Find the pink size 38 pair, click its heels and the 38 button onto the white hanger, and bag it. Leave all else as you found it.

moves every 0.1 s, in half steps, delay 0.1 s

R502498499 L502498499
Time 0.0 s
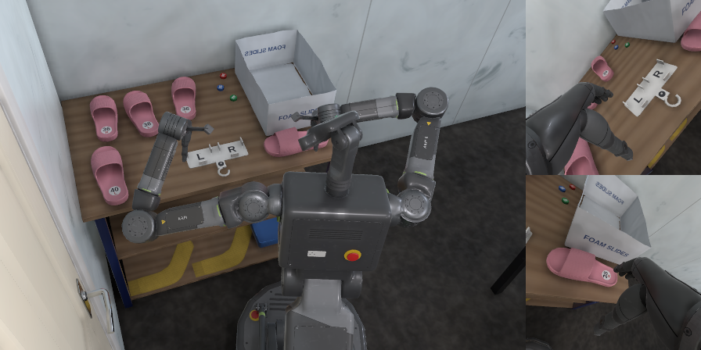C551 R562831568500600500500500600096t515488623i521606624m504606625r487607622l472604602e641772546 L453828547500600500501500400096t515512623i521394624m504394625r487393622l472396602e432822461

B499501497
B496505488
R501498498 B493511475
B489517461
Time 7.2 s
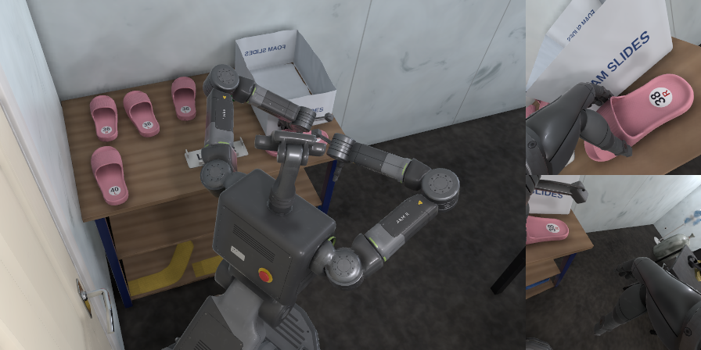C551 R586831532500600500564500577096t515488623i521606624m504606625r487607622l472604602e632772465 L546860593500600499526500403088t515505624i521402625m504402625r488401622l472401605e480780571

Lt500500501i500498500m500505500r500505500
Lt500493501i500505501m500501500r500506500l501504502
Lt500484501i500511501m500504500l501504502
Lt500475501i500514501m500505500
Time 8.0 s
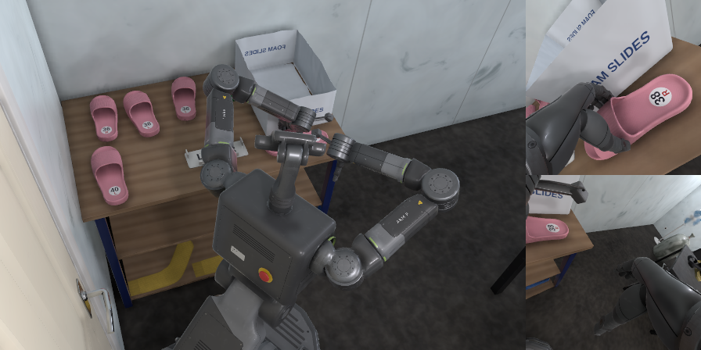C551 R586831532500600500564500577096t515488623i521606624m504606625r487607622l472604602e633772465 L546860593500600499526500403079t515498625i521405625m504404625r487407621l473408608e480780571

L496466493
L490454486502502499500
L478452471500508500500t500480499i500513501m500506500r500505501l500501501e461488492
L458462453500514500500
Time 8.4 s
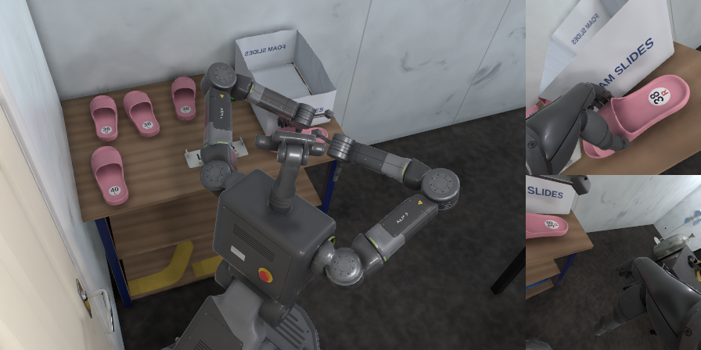C551 R586831532500600500564500577096t515488623i521606624m504606625r487607622l472604602e633772465 L544853590500600500524500403075t515496625i521406626m504406625r487408621l473407608e476777569

L441476443500522500500
L433486446500532500500
L431494461500542500500t500482499i500514500m500507500l500502501
L432496479499550498500
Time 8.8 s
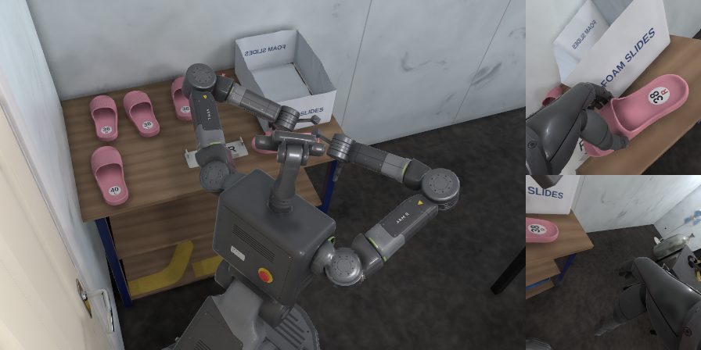C551 R586831532500600500564500577096t515488623i521606624m504606625r487607622l472604602e633772465 L530850580500600500499500400070t515493625i521408626m504408626r487410622l473409609e457779566

L435496497499558498500
L438496507499562498500t501481498i500513500m500506499r500503500l500502500
L437496511500564500500
L437496513500564500500t501481498i500514500m500506499r500503499l500502500
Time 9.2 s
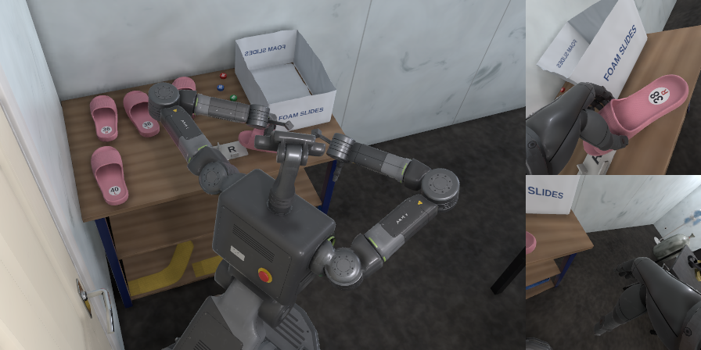C551 R586831532500600500564500577096t515488623i521606624m504606625r487607622l472604602e633772465 L519850582501600499464499407066t515492625i521410626m504410625r487412622l473412609e430795553

L436496517500564500500
L433496522500562500500r500504500e444592422
L428496532502556499500e461568434
L423496544502550499500t501480498i500515499m500507500r500504500l500503500
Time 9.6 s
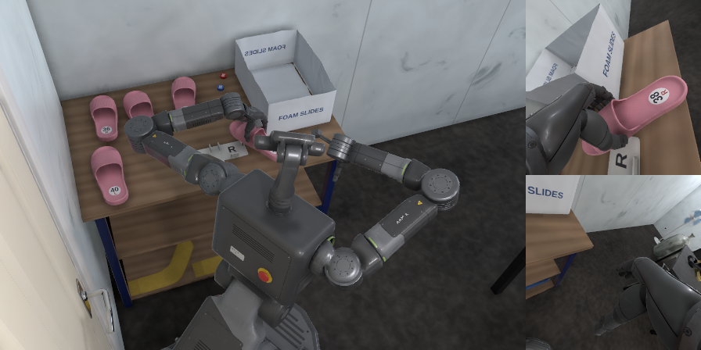C551 R586831532500600500564500577096t515488623i521606624m504606625r487607622l472604602e633771465 L504849587502600498426500432063t515490625i521412626m504412625r487414622l473413609e418814538

L418496557500544500500
L416494566501538502500
R501498498 L415498569502534501500t501479497r500504500l500501500
L422500565502532501500
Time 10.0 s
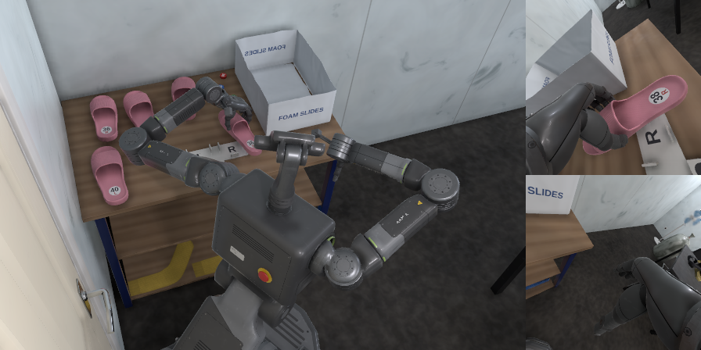C551 R586831532500600500564500577096t515488623i521606624m504606625r487607622l472604602e633772465 L488850600501600498412500453060t515489625i521414625m504414625r487416622l473416609e417818534

L436504555502526501500
L453508540501520502500
L472510520501512502500
hold
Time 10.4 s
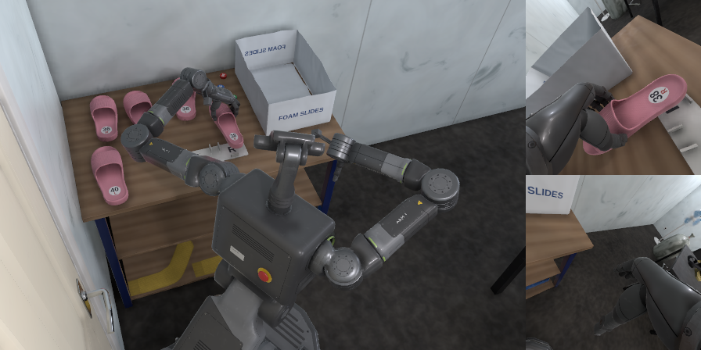C551 R586831532500600500564500577096t515488623i521606624m504606625r487607622l472604602e633772465 L479852608501600498407500464064t516492624i521413625m504413625r487415622l473416609e418816537

L498498501
Lr500502500
hold
Li499515500m500507499r500502500
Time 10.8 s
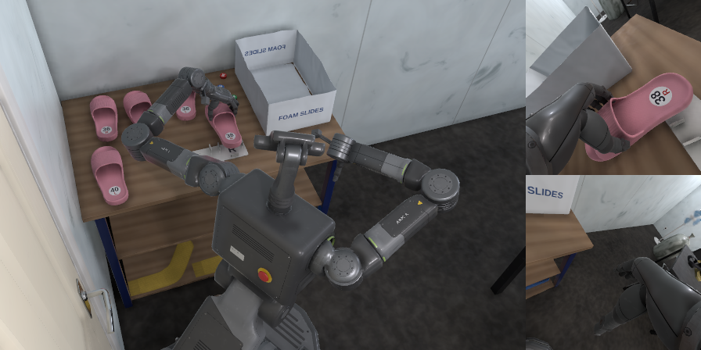C551 R586831532500600500564500577096t515488623i521606624m504606625r487607622l472604602e633772465 L479852608500600498407500464074t516498624i521410625m504410626r487413622l473416609e418816537

L501498498t499470498r501501500
L501500498502502499500
L502506499502504501500
L502512499502504501500
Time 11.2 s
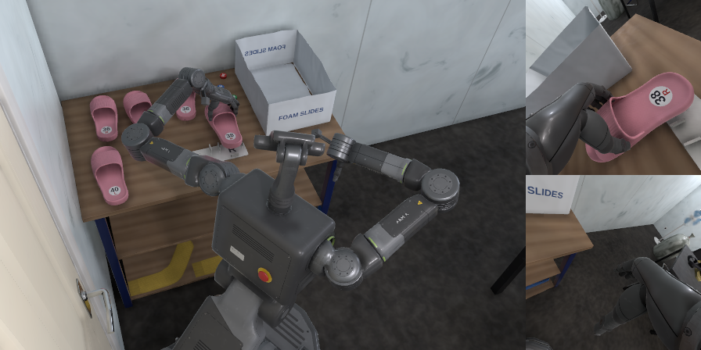C551 R586831532500600500564500577096t515488623i521606624m504606625r487607622l472604602e633772465 L479852608500600499406500465077t516500624i521408625m504408625r487411622l473416609e418816537

L502518499r500502500e498492501
L502524499
L502522499
L501518498
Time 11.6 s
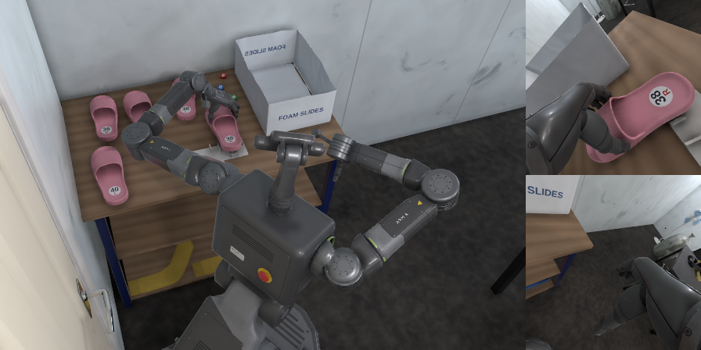C551 R586831532500600500564500577096t515488623i521606624m504606625r487607622l472604602e633772465 L479858609500600499406500466079t516501624i521407625m504407625r487409621l473416609e418815537

L501514496
L499510498t499467498i500519500r501502500
hold
L499498498500502500500
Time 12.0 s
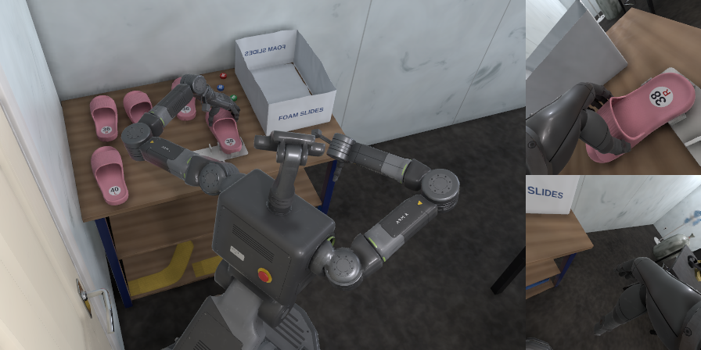C551 R586831532500600500564500577096t515488623i521606624m504606625r487607622l472604602e633772465 L479860609500600500406500466081t515502624i521406625m504406625r487408621l473416609e418816537

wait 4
Lt499482501i500511501m501507500r500501500
L501498498t500499500i500501500m500501500r500501500
Lt500501500i500499500m500499500r500499500l500499500
Li500499500m500498500r500498500l500498500
Lt500501500i500498500m500498500r500497500l500497500
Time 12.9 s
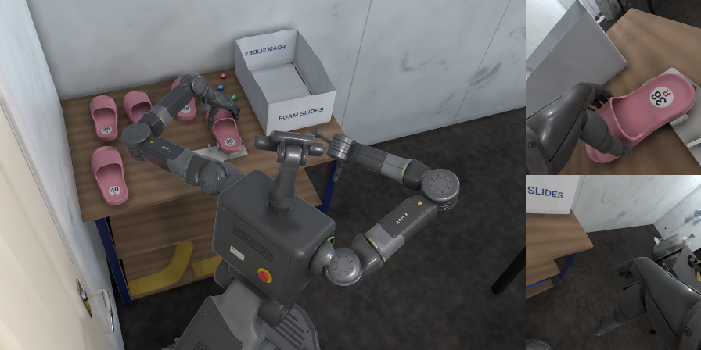C551 R586831532500600500564500577096t515488623i521606624m504606625r487607622l472604602e633772465 L479860609500600499406500467089t516507624i521402624m504402625r487405621l472414609e418816537

Lt500501500i500498500m500497500r500497500l501499500
Lt500506499i500492499m500492500r500491500l500489497
Lt500507499m500492500r500489500l499484494
Lt500505499l499484493
Lt500501500i500498500
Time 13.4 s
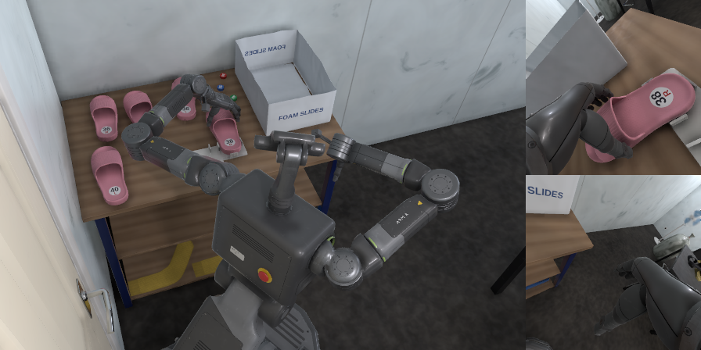C551 R586831532500600500564500577096t515488623i521606624m504606625r487607622l472604602e633772465 L479860609500600499406500467096t516513623i522394624m504394625r487394621l472400605e418816537

hold
hold
hold
Li499501500
hold
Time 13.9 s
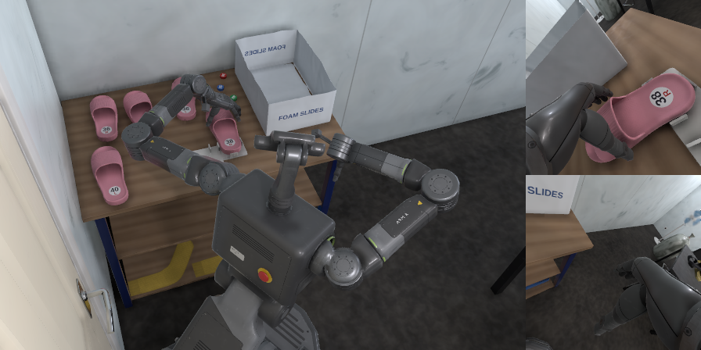C551 R586831532500600500564500577096t515488623i521606624m504606625r487607622l472604602e633772465 L479860609500600499406500467096t516513623i521394624m504394625r487394621l473399604e418816537

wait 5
L501496496
L501492496
L503490487501500502500
L508486475501498502500
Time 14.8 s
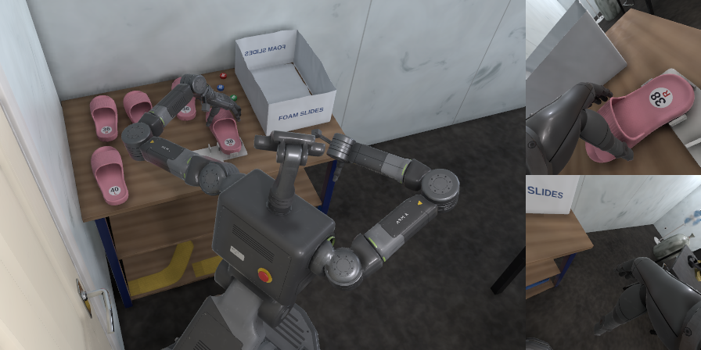C551 R586831532500600500564500577096t515488623i521606624m504606625r487607622l472604602e633772465 L480859608499600499406499467096t516513623i521394624m504394625r487394621l473399604e418816537

L514488453499498504500
L521490432498498507500
L519494418498498509500
L508496415496498509500
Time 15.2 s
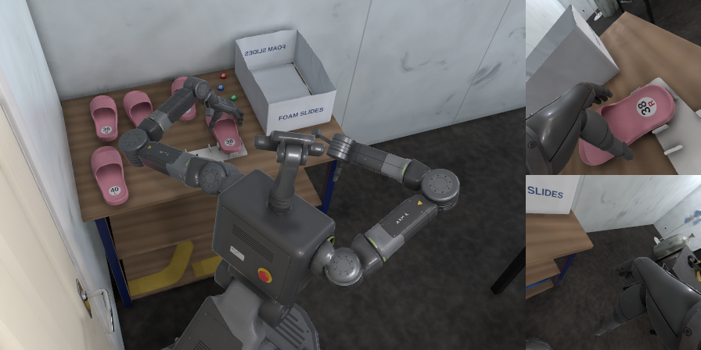C551 R586831532500600500564500577096t515488623i521606624m504606625r487607622l472604602e633772465 L483858597495600499406495466096t516513623i521394624m504394625r487394621l473399604e415821531

L493496419495498512500
L474496428495500514500e484518455
L465500441495500514500
L466504451495500512500
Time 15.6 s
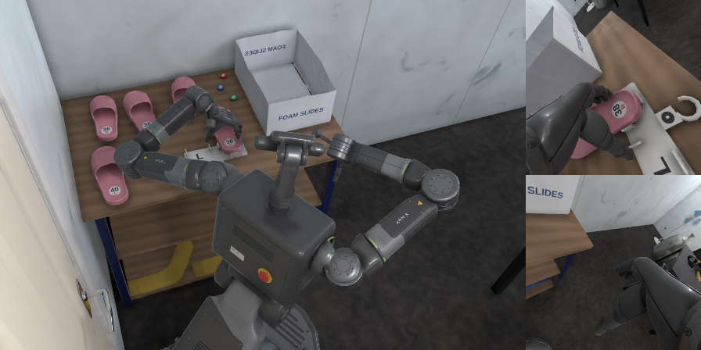C551 R586831532500600500564500577096t515488623i521606624m504606625r487607622l472604602e633772465 L478858581486599496407485465096t516513623i521394624m504394625r487394621l473399604e412825522

L476510465496500507500
L487516481497500505500
L494522491
L497526497
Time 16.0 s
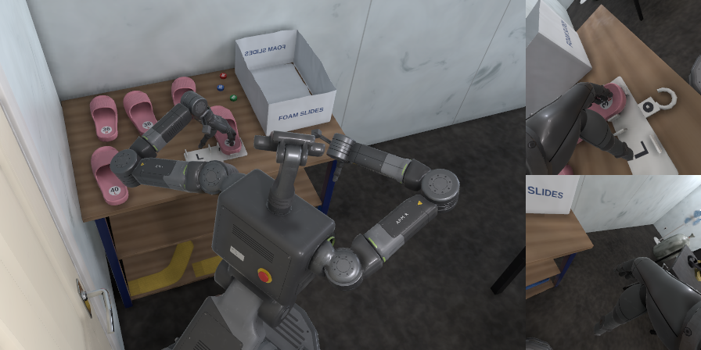C551 R586831532500600500564500577096t515488623i521606624m504606625r487607622l472604602e633772465 L475860578485599495408484465096t516513623i521394624m504393624r487394621l473399604e411827518

L497532497
L498534499m500500502
L498532499
Lm501499503
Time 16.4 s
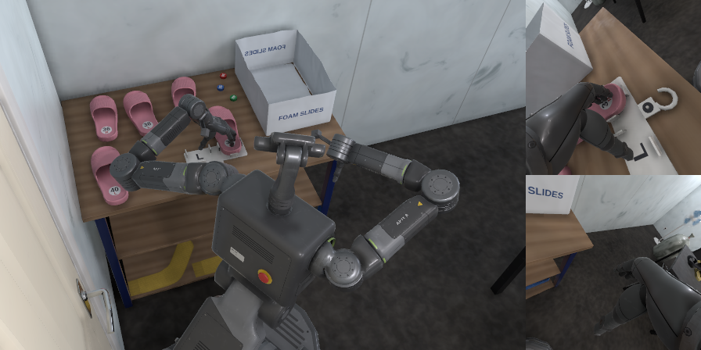C551 R585831532500600500564500577096t515488623i521606624m504606625r487607622l472604602e633772465 L475861578488599498407488465096t516513623i521395624m504395623r487394621l473399604e411829516

L498524499i501499500
L498510499m501498504
L498502499
L498500499
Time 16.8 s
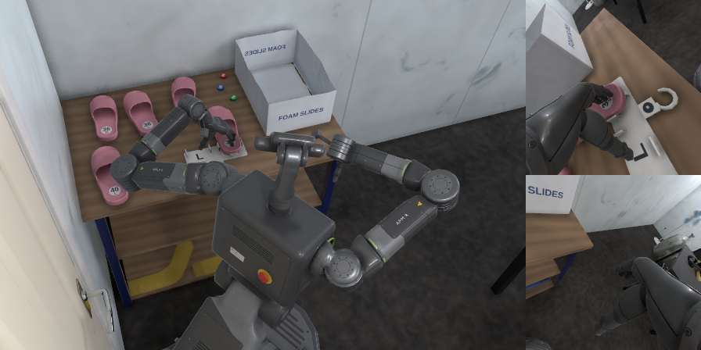C551 R586831532500600500564500577096t515488623i521606624m504606625r487607622l472604602e633772465 L475860578487599496407486465096t516513623i522394624m504394626r487394621l473398604e411829516

L501502496
L506504490m500499501
L512504482
L518506474
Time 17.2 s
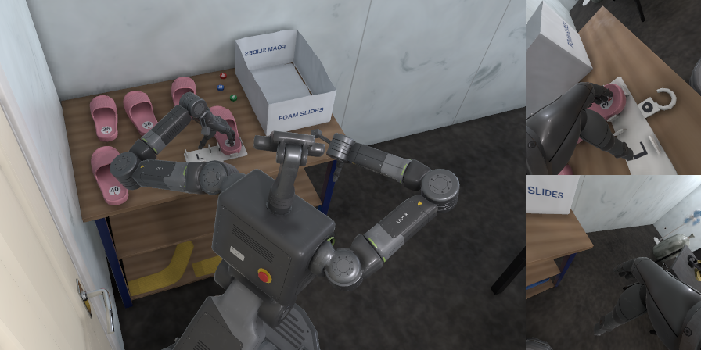C551 R586831532500600500564500577096t515488623i521606624m504606625r487607622l472604602e633772465 L476859576485599495408484465096t516513623i522394624m503393627r487394621l473398604e411829517

L520506468
L524506465m501500500
L522506465e495492495
L519506470m502501499
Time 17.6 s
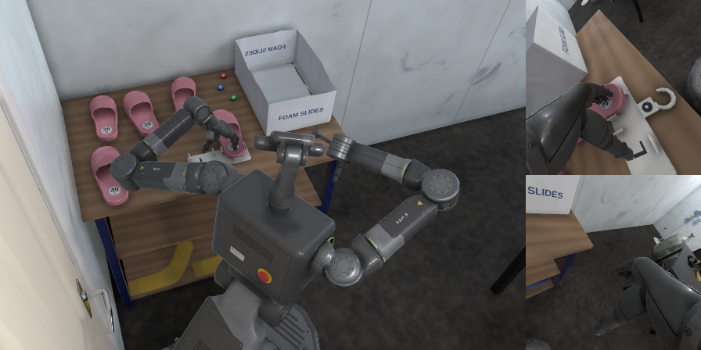C551 R586831532500600500564500577096t515488623i521606624m504606625r487607622l472604602e633772465 L480859571485599495408484465096t516513623i522394624m503393626r487394621l473398604e411829515

L513500480
L509488489
L505480497
hold
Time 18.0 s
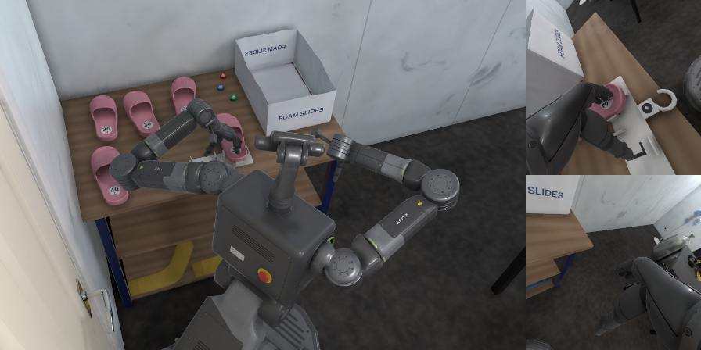C551 R586831532500600500564500577096t515488623i521606624m504606625r487607622l472604602e633772465 L481858568484598494408483465096t516513623i522394624m505393625r487394621l473398604e411828516

Lm499500500
hold
L499498498
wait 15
L501486498
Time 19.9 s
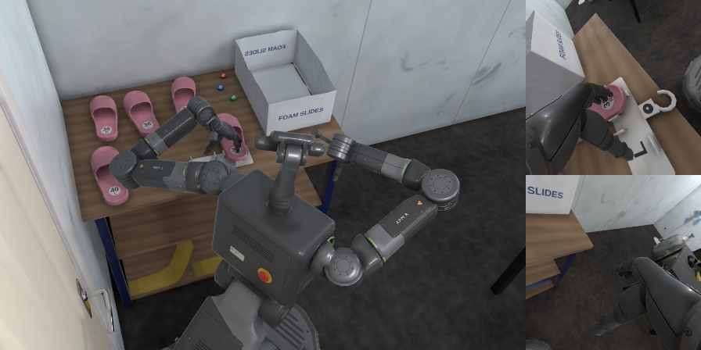C551 R586831532500600500564500577096t515488623i521606624m504606625r487607622l472604602e633772465 L481857568483598494408482465096t516513623i522394624m504393625r487394621l473398604e411827517

L501472498
L502452499
L502440499
L501438498
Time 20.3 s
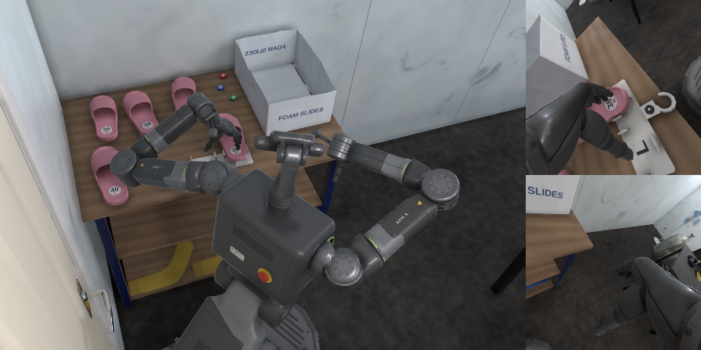C551 R586831532500600500564500577096t515488623i521606624m504606625r487607622l472604602e633772465 L481848568483598494408482465096t516513623i522394624m504393625r487394621l473398604e412826520

L501450498
L499468498
hold
hold
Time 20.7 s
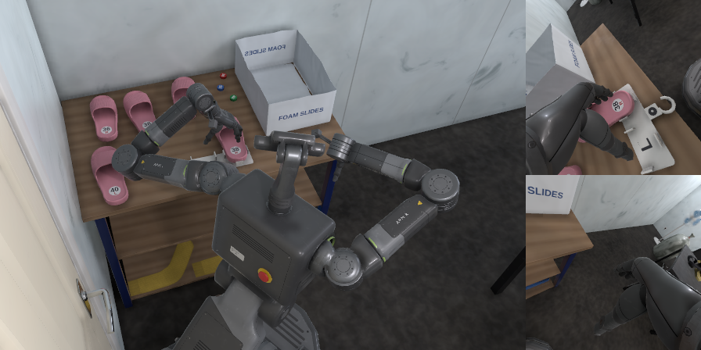C551 R586831532500600500564500577096t515488623i521606624m504606625r487607622l472604602e633772465 L481843568483598494408482465096t516513623i522394624m504393625r487394621l473398604e412825522

hold
hold
hold
L502500499
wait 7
B505505507
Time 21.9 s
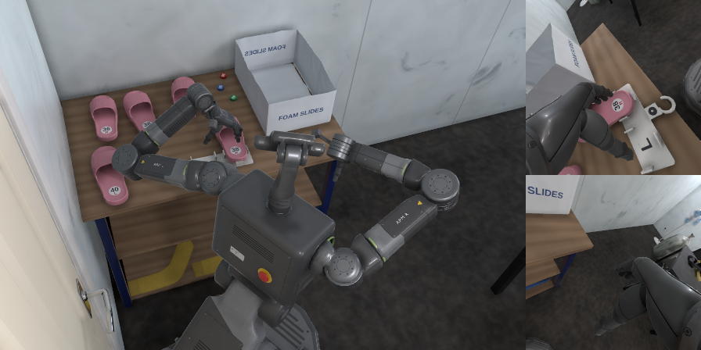C551 R586831532500600500564500577096t515488623i521606624m504606625r487607622l472604602e633772465 L481843568483598494408482465096t516513623i522394624m504393625r487394621l473398604e412825522

B513516522
B523530540
B530540551
L497506511 B533543555
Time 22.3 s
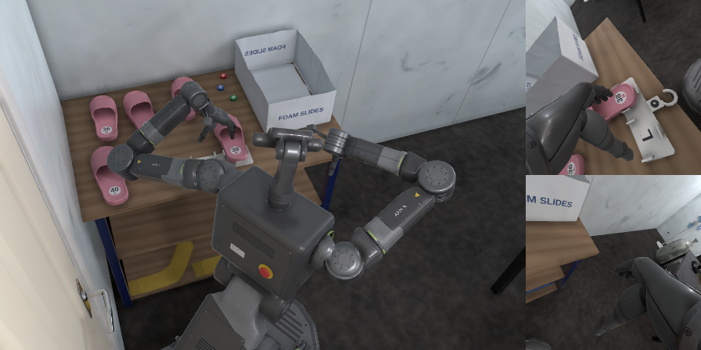C551 R574831550500600500556500583096t515488623i521606624m504606625r487607622l472604602e627772489 L467843576484598493412482457096t516513623i522394624m504393625r487394621l473398604e402825525

B530539550
B523531540
B512516522
hold
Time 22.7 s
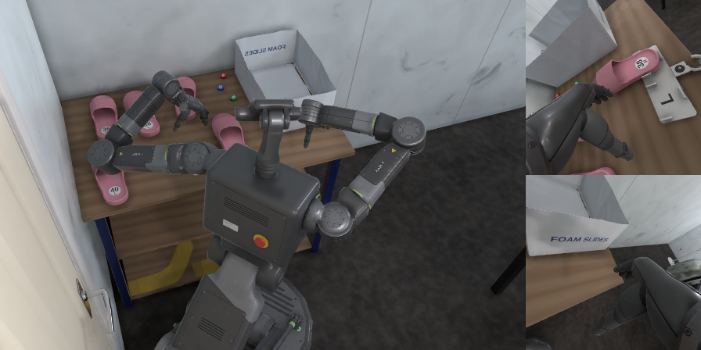C551 R557831574501600499546501589096t515488623i521606624m504606625r487607622l472604602e618772516 L447844587485598490417482447096t516513623i522394624m504393625r487394621l473398604e390825526

hold
hold
hold
hold
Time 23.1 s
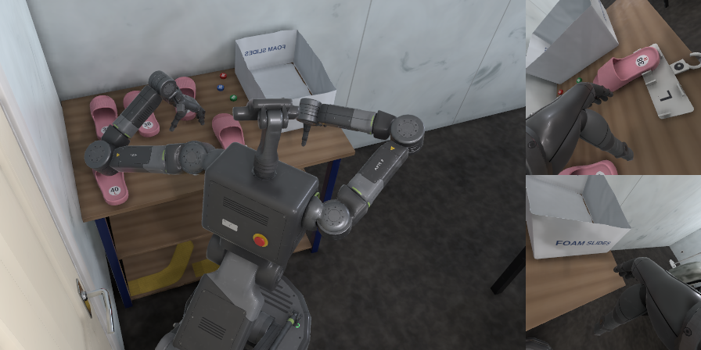C551 R559831571500600500546500589096t515488623i521606624m504606625r487607622l472604602e618772516 L449843584485598491417482447096t516513623i522394624m504393625r487394621l473398604e390825526

hold
hold
hold
hold
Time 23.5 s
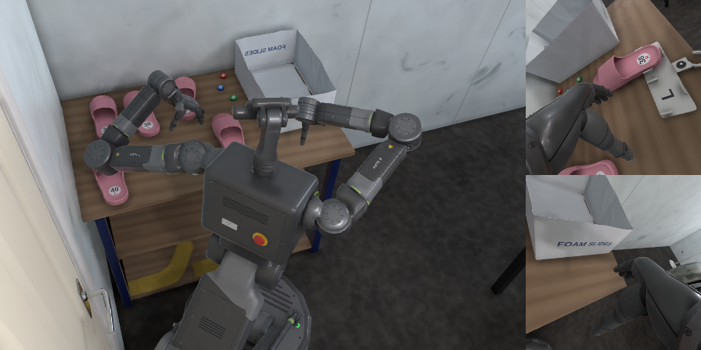C551 R558831572500600500546500589096t515488623i521606624m504606625r487607622l472604602e618772516 L448843585485598490417482447096t516513623i522394624m504393625r487394621l473398604e390825526

hold
hold
hold
hold
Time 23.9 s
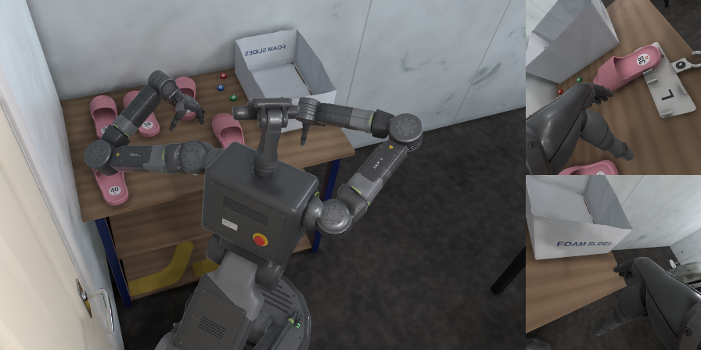C551 R558831572500600500546500589096t515488623i521606624m504606625r487607622l472604602e618772516 L448843585485598490417482447096t516513623i522394624m504393625r487394621l473398604e390825526

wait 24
L489498507
L476498519501502498500
L452500536503502495500
L434500549505504495500
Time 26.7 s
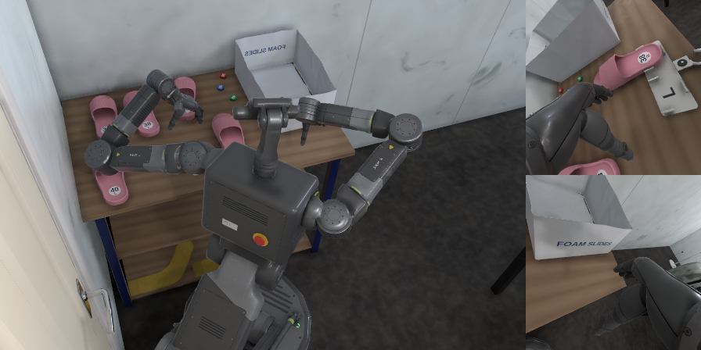C551 R558831572500600500546500589096t515488623i521606624m504606625r487607622l472604602e618772516 L443843589486599491416484447096t516513623i522394624m504393625r487394621l473398604e391826526

L421502559505504495500
L416502564505504495500
L411502568504504493500e499484519
L411500568506504492500
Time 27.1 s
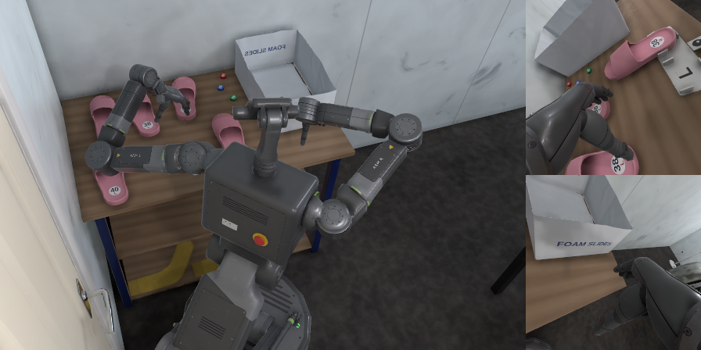C551 R558831572500600500546500589096t515488623i521606624m504606625r487607622l472604602e618772516 L427844602491599494414489449096t516513623i522394624m504393625r487394621l473398604e391825528

L411500568506504492500
L413500567507504494500
L411502568505504495500
L416504564505504495500
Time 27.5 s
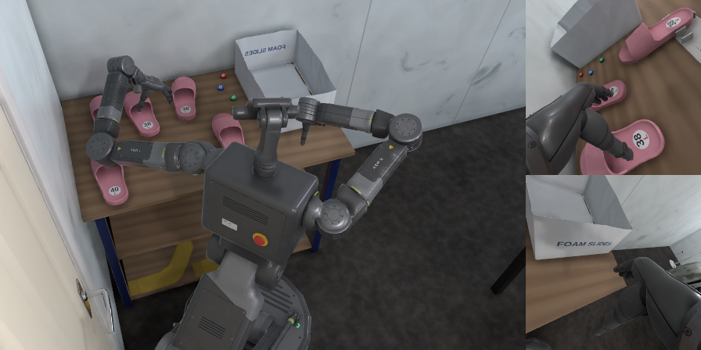C551 R558831572500600500546500589096t515488623i521606624m504606625r487607622l472604602e618772516 L409845616497600498413496452096t516513623i522394624m504393625r487394621l473398604e391820536

L428514555505504495500
L445524542
L467534523
L484532510502500499500
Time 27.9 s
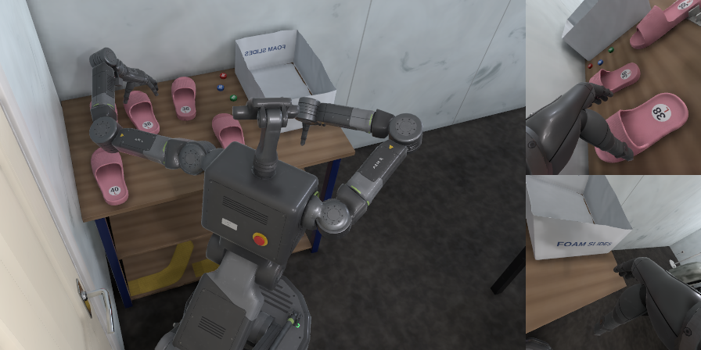C551 R558831572500600500546500589096t515488623i521606624m504606625r487607622l472604602e618772516 L398850625500600499412499453096t516513623i522394624m504393625r487394621l473398604e393813544

L496520501
hold
hold
hold
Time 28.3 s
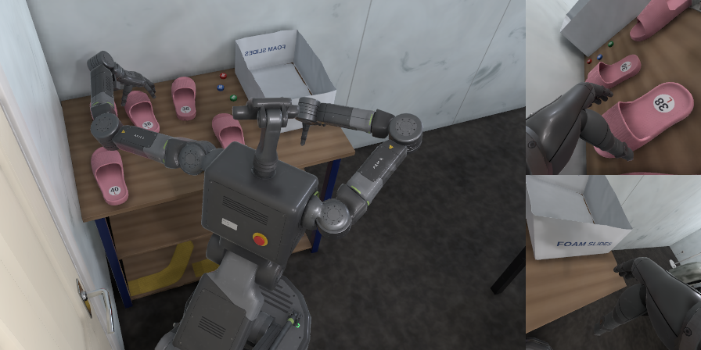C551 R558831572500600500546500589096t515488623i521606624m504606625r487607622l472604602e618772516 L397853625500600500412500453096t516513623i522394624m504393625r487394621l473398604e393813544

hold
hold
hold
hold
L501496498
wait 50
L501502498e498490501
L501510498e499494496
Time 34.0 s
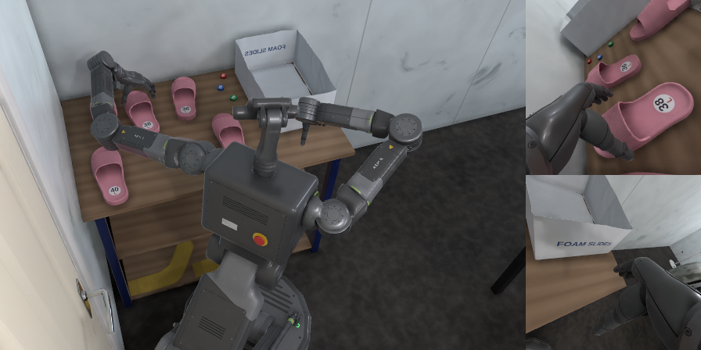C551 R558831572500600500546500589096t515488623i521606624m504606625r487607622l472604602e618772516 L397853626500600500412500453096t516513623i522394624m504393625r487394621l473398604e393813544

L499522496
L499528496
L501528498
L501522498
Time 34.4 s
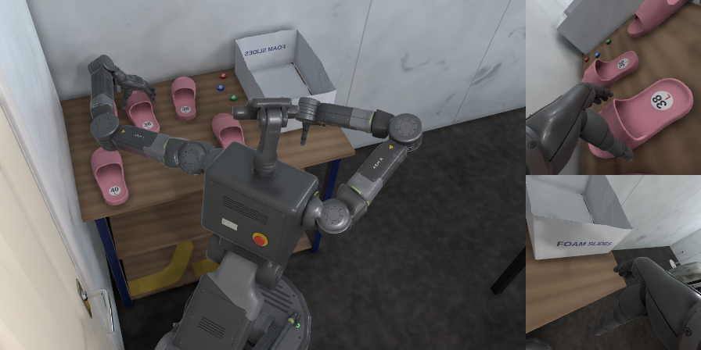C551 R558831572500600500546500589096t515488623i521606624m504606625r487607622l472604602e618772516 L397859625500600500412500453096t516513623i522394624m504393625r487394621l473398604e393813543

L501512498
hold
hold
hold
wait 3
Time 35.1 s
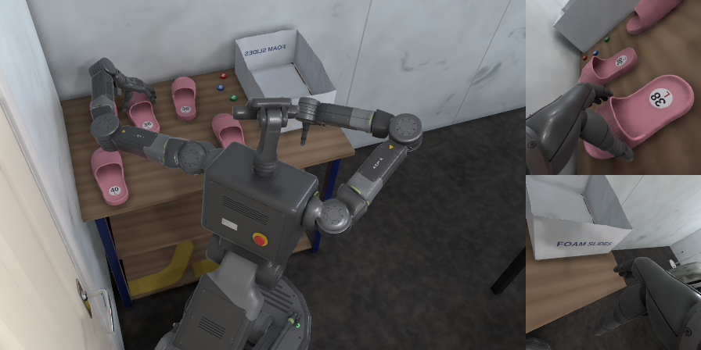C551 R558831572500600500546500589096t515488623i521606624m504606625r487607622l472604602e618772516 L397860625500600500412500453096t516513623i522394624m504393625r487394621l473398604e393814543

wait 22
Lt499492502i499508502m500503500r501504501l500503502
Lt499490502i499510502m500505500r501507501l500505503
Lm500505500
Lt500495500i500505500m500505500r500505500l500504502
Lt500501500i500499500m500505500r500504500l500505502
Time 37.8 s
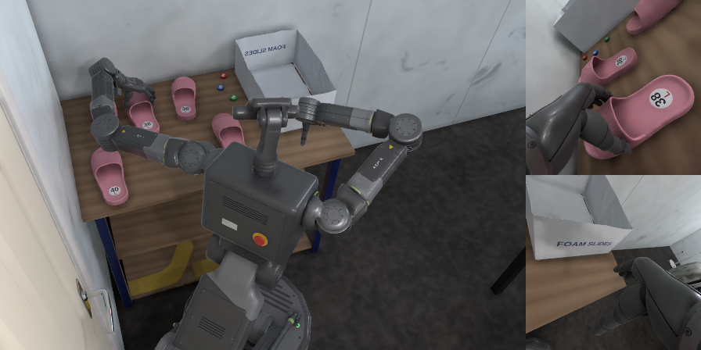C551 R558831572500600500546500589096t515488623i521606624m504606625r487607622l472604602e618772516 L397860625500600500412500453089t515505624i521402625m504400625r488401622l473405607e393814543

Lm500505500r500504500
Lm500505500r500504500l500504502
Lm500505500r500504500l500505501
Lt500498500m500499500l500502501
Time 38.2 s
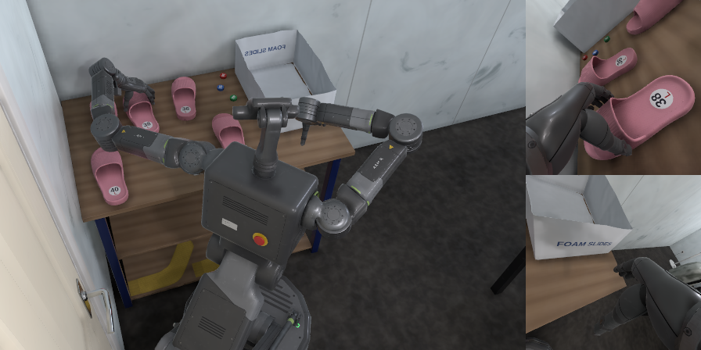C551 R558831572500600500546500589096t515488623i521606624m504606625r487607622l472604602e618772516 L397860625500600500412500453090t515507624i521401626m504404625r488405622l473410609e393814543

Lt500489502i500505501m500501500l500496498
Lt500480503i500509502m500503500
Lt500476502i500511502m500506500r500503500
hold
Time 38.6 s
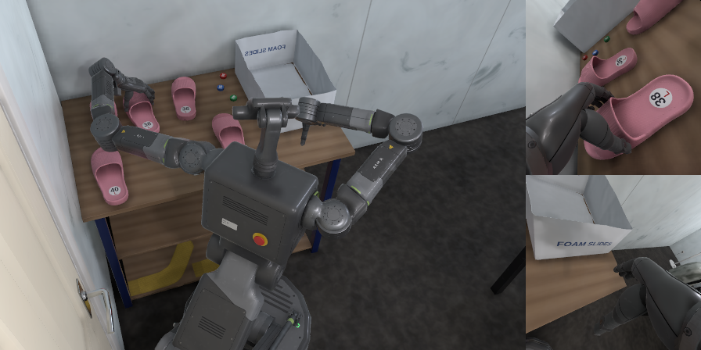C551 R558831572500600500546500589096t515488623i521606624m504606625r487607622l472604602e618772516 L397860625500600500412500453084t515502625i521404626m504403625r488404622l473410609e393813543

Lt500480501i500510501m500507500r500505500
L501496498t500482501m500508500
L501486498i500511501r500506501
L501470498t499483501l499497499
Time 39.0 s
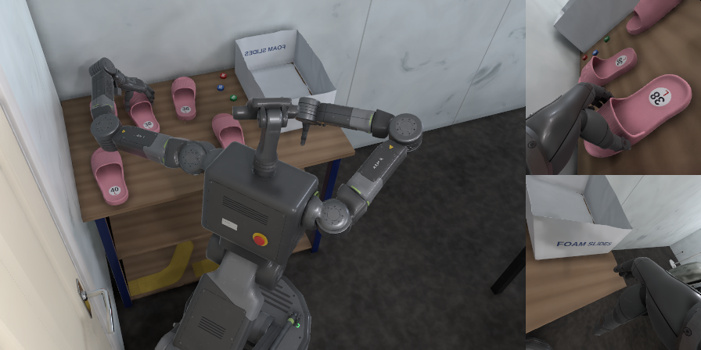C551 R558831572500600500546500589096t515488623i521606624m504606625r487607622l472604602e618772516 L397859625500600500412500453078t516499626i521407627m504406626r488407622l473409609e393813543

L501446498
L501424498t499482500r500504500
L503412497m500506500
L503410497
